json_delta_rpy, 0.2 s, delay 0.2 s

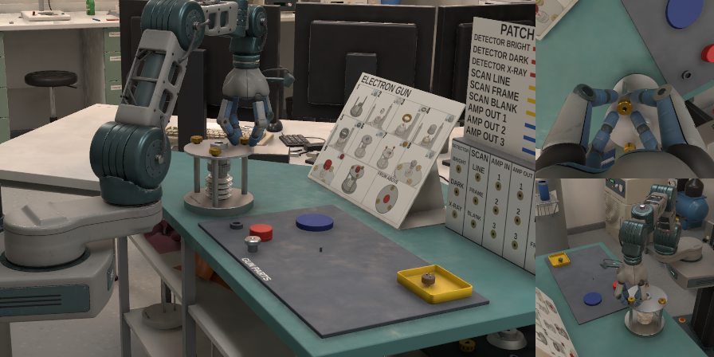R 473 407 158, 0 0 -100, -90 -43 0, 36, tips 0 -28 157, 27 0 157, 0 27 157, -28 0 158. Base. Camera 217 -1446 625, 16 94 -29, 99 -16 2

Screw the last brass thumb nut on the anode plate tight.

{"arm": {"rotation": {"roll": 0.0, "pitch": 0.0, "yaw": -2.1}, "grip": 0.05, "thumb": {"thumb_x": 0.0, "thumb_y": 1.1, "thumb_z": -0.9}, "index": {"index_x": -1.3, "index_y": 0.0, "index_z": -0.9}, "middle": {"middle_x": 0.0, "middle_y": -1.4, "middle_z": -0.9}, "ring": {"ring_x": 1.4, "ring_y": 0.0, "ring_z": -0.3}}}
